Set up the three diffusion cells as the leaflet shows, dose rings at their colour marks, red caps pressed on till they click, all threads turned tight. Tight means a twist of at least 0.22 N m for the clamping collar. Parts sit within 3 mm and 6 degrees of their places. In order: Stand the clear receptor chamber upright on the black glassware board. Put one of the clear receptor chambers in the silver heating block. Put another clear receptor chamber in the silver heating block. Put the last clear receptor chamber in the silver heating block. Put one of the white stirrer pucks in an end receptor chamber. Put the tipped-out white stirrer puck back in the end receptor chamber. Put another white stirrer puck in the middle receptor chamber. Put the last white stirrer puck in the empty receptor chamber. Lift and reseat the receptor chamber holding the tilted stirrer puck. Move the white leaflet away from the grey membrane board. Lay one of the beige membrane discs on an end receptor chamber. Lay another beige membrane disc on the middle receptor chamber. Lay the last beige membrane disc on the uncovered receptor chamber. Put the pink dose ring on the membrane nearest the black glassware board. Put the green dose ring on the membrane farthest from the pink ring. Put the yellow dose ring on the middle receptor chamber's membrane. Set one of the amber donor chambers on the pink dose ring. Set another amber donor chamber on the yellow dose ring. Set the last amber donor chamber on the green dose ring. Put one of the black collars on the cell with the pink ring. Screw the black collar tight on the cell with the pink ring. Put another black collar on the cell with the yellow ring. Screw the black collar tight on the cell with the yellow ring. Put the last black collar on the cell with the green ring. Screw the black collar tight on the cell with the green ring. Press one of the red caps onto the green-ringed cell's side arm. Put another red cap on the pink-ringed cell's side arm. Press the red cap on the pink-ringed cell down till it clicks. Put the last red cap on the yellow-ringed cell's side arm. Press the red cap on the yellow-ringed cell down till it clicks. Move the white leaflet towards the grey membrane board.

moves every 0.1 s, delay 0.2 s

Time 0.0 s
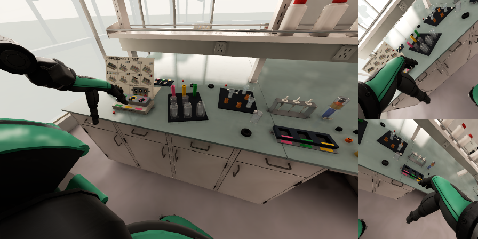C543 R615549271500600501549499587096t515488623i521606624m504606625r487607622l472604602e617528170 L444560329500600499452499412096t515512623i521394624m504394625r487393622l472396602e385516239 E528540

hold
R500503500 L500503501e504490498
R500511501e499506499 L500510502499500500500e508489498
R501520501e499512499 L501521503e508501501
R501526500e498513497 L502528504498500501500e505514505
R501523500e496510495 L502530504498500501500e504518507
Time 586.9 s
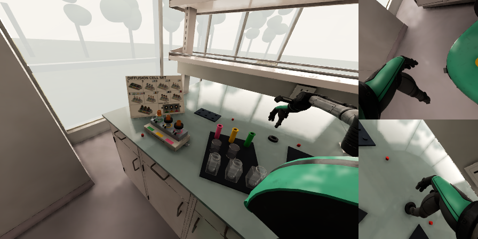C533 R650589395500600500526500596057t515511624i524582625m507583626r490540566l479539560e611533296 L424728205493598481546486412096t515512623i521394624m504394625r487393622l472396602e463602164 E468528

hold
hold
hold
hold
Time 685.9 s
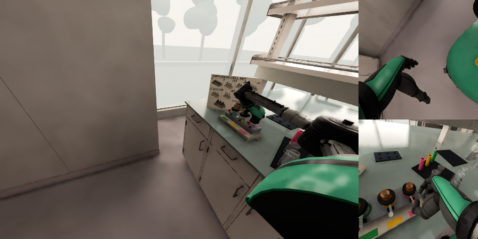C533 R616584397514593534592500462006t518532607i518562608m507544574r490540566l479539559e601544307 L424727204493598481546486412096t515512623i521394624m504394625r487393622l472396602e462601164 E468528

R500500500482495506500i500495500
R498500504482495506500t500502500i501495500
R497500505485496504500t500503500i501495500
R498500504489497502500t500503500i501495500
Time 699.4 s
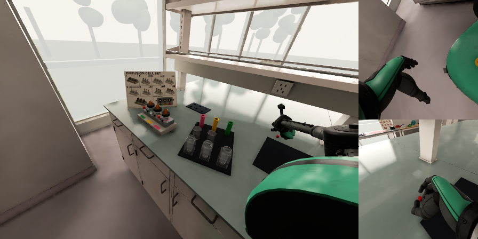C533 R668608398515577562597500476012t518528606i517567608m506543575r490540566l479539560e608543299 L424727204493598481546486412096t515512623i521394624m504394625r487393622l472396602e462601164 E468528

R509513499
R506515499
R503514499
R501511500
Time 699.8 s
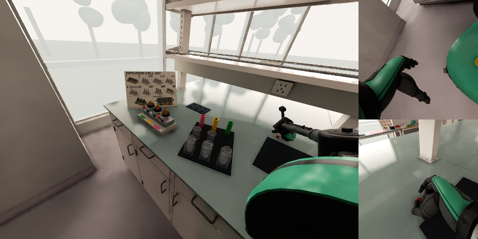C533 R671612397515576563597500477012t518528606i517567608m506543575r490540566l479539560e607547299 L424727204493598481546486412096t515512623i521394624m504394625r487393622l472396602e462601164 E468528

R500507500500500500500
R499504500
R500501500
hold
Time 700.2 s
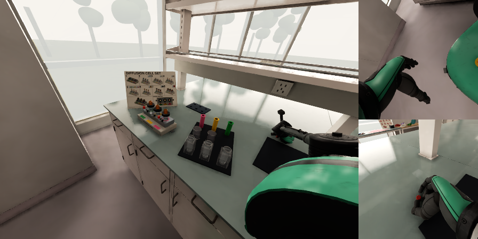C533 R671616397515576563597500477012t518528606i517567608m506543575r490540566l479539560e605551301 L424727204493598481546486412096t515512623i521394624m504394625r487393622l472396602e462601164 E468528

hold
Rt500502500i500497500
Rt500505500i501495500
Ri501495500
Ri501495500
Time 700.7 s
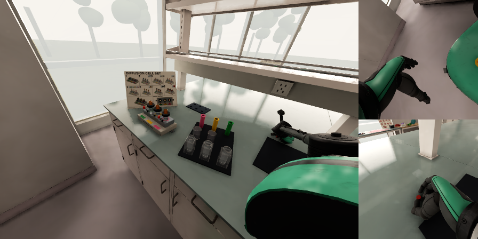C533 R671616397515576563597500476009t518530606i518564608m506543575r490540566l479539560e605552301 L424727204493598481546486412096t515512623i521394624m504394625r487393622l472396602e462601164 E468528

Ri500495500
Rt500501500i500495500
Rt500502500i500495500
Rt500499500i500499499
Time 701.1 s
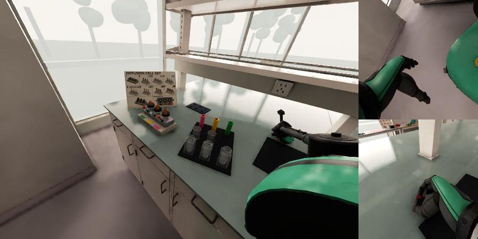C533 R671616397515576563597500476003t518533606i518559608m506543575r490540566l479539560e605552301 L424727204493598481546486412096t515512623i521394624m504394625r487393622l472396602e462601164 E468528

Rt500502498i501497497m500500498r500500498l500500498
Rt501503498i501497497m500500497r500500497
R500499500t501504498i501496498m500500497r500500497l501500497
R500494500t500504498m500500497r500500497
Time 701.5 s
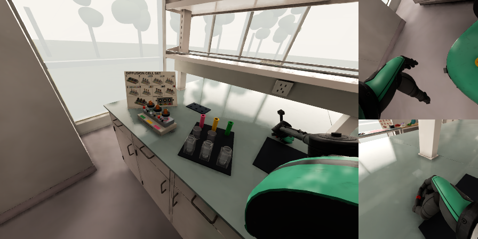C533 R671616397515576563597500477003t518532606i519558608m506543573r490540565l479539559e605552301 L424727204493598481546486412096t515512623i521394624m504394625r487393622l472396602e462601164 E468528

R499488500m500500497r500500497l501500498
R491481501500501500500m500500497r500500497l500500498
R480477502
R467475504500502500500m500500497r500501498l500500498
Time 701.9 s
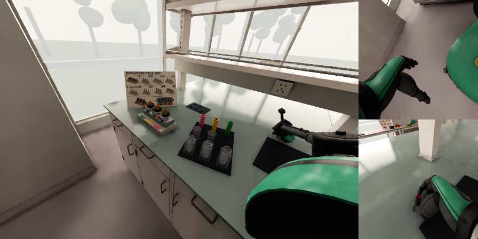C533 R671613397515576563597500476003t518533606i519558608m506543569r490540561l479540556e606550300 L424727204493598481546486412096t515512623i521394624m504394625r487393622l472396602e462601164 E468528

R456475506
R449475509500502500500
R447475510m500501498r499501499l500501499
R447475512499501501500
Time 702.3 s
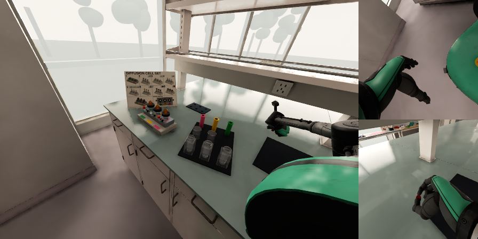C533 R654602400518576562596500473003t518533606i519558608m506543566r491541559l479540553e610537298 L424727204493598481546486412096t515512623i521394624m504394625r487393622l472396602e462601164 E468528

R448474513500501501500
R449474513500501501500
R450473514500502500500
R450472515e483523517
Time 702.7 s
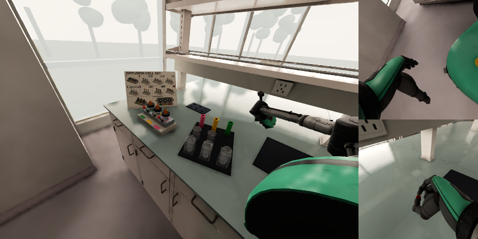C533 R633592404518577562596500472003t518533606i519558608m506544564r490542558l478541553e608540299 L424727204493598481546486412096t515512623i521394624m504394625r487393622l472396602e462601164 E468528

R452472515500502500500
R461475513
R472482509501501500500
R485490505
